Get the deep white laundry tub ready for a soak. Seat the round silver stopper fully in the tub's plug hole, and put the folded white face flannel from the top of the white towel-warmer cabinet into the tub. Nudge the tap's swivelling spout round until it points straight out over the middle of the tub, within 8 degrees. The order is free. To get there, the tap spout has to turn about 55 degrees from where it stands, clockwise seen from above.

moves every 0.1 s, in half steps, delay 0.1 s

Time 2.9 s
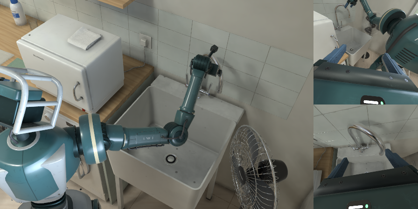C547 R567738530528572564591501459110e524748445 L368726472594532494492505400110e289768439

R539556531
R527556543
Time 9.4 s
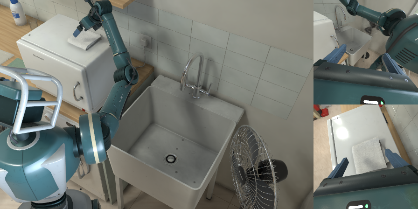C547 R422709571446574541560500580110e474720499 L368726472594532494492505400110e289768439

R490540513500490500500
R487550514500488500500
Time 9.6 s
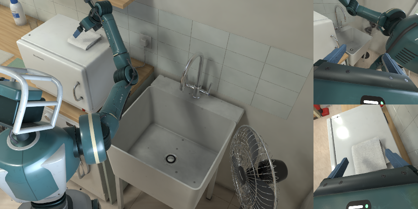C547 R421713572445574539557500582110e474722499 L368726472594532494492505400110e289768439

R488546514500488500500
R491538508
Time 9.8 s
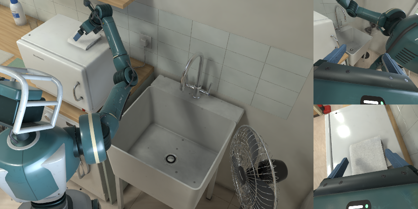C547 R419718574443574536554500584110e473724499 L368726472594532494492504400110e289768439

R492530506
R493528505
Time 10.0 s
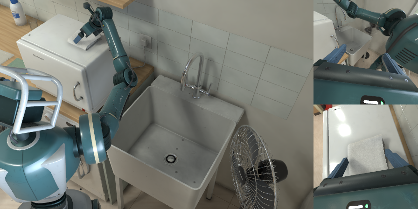C547 R418722574443574536553500585110e473726500 L368726472594532494492505400110e289768439

R495524504
R498516501
